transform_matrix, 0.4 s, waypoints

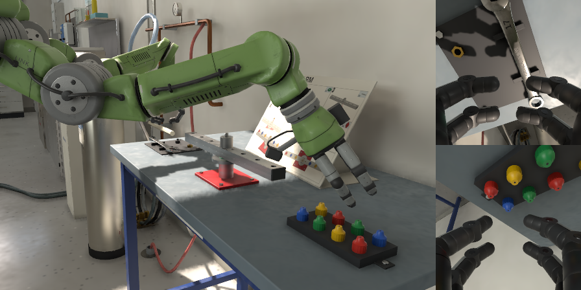R 574 -511 115, 49 -33 -81, 57 82 0, 35, tips 18 -25 146, 18 25 146, -18 26 147, -18 -26 147. L 577 341 81, -1 0 -100, -91 41 2, 26, tips 18 25 131, 18 -17 128, -18 -17 128, -18 17 128. Base. Camera 86 -923 328, 47 85 -23, 88 -48 1
right matrix: -0.662 0.568 0.488 0.574 0.461 0.823 -0.333 -0.511 -0.591 0.005 -0.807 0.115; gripper: 0.035; thumb: 0.018 -0.025 0.146; index: 0.018 0.025 0.146; middle: -0.018 0.026 0.147; ring: -0.018 -0.026 0.147
left matrix: -0.406 -0.914 -0.015 0.577 -0.914 0.406 0.004 0.341 0.002 0.015 -1.000 0.081; gripper: 0.026; thumb: 0.018 0.025 0.131; index: 0.018 -0.017 0.128; middle: -0.018 -0.017 0.128; ring: -0.018 0.017 0.128
base: 0.000 0.000 0.000

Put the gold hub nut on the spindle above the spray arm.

right matrix: -0.550 0.703 0.452 0.577 0.538 0.711 -0.453 -0.548 -0.639 -0.006 -0.769 0.062; index: 0.018 0.025 0.147
left matrix: -0.201 -0.980 0.000 0.634 -0.980 0.201 -0.001 0.303 0.001 0.000 -1.000 0.041; gripper: 0.031; thumb: 0.018 0.024 0.130; index: 0.018 -0.023 0.131; middle: -0.018 -0.023 0.131; ring: -0.018 0.024 0.131
